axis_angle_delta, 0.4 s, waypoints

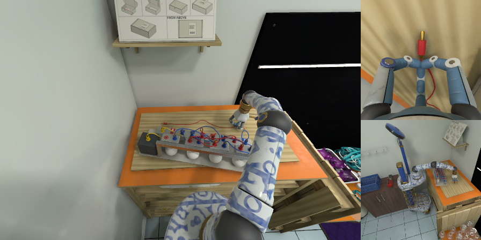R 642 -259 882, 9 -2 -100, -59 81 -7, 1, tips 0 -8 132, 6 4 131, -8 4 132. Base. Head -3 46. Camera 21 147 1597, 70 -4 -72, -5 -100 0

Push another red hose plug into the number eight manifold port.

position: -0.1 -0.4 -0.8; rotation: 0.06 1.00 0.00 0.5; gripper: 0.0; thumb: 0.0 0.6 -0.5; index: -0.8 -0.5 -0.6; middle: 0.8 -0.4 -0.6
base: 0.0 0.0 0.0
head: 0.0 0.1
